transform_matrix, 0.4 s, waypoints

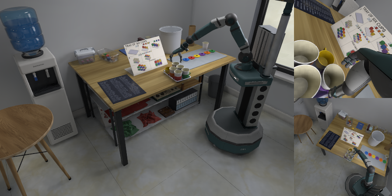R 619 -191 862, 0 0 -100, 94 -35 0, 74, tips 15 2 125, 21 92 126, 4 91 125. Base. Camera 919 1622 1678, 0 -83 -56, -100 3 -4
matrix: 0.348 0.938 0.003 0.619 0.938 -0.348 -0.002 -0.191 -0.001 0.003 -1.000 0.862; gripper: 0.074; thumb: 0.015 0.002 0.125; index: 0.021 0.092 0.126; middle: 0.004 0.091 0.125
base: 0.000 0.000 0.000

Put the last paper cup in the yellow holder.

matrix: 0.508 0.861 -0.003 0.555 0.861 -0.508 -0.001 -0.270 -0.002 -0.002 -1.000 0.883; gripper: 0.075; thumb: 0.015 0.001 0.124; middle: 0.004 0.092 0.125
